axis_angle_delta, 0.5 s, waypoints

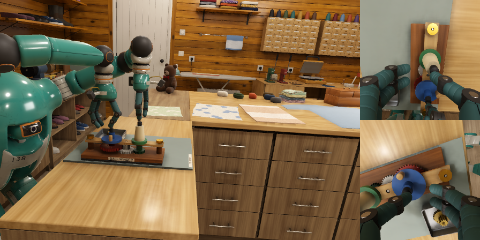R 446 69 1008, 2 1 -100, -100 -9 -2, 26, tips 0 -21 143, 12 23 147, -12 23 147. L 553 128 1046, 0 0 -100, 33 -94 0, 30, tips 0 24 146, 12 -23 146, -12 -23 147. Base. Camera 998 -664 1298, -33 90 -28, 93 36 6

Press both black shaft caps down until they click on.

right position: -0.1 0.0 -0.7; rotation: -0.37 0.91 0.17 1.6; gripper: 3.4; thumb: 0.0 -0.7 0.4; middle: 0.0 0.0 0.0
left position: 0.1 0.1 -2.0; rotation: -0.12 0.97 0.21 0.1; thumb: 0.0 0.0 0.0; index: 0.0 -0.1 0.0; middle: 0.0 -0.1 -0.1
base: 0.0 0.0 0.0
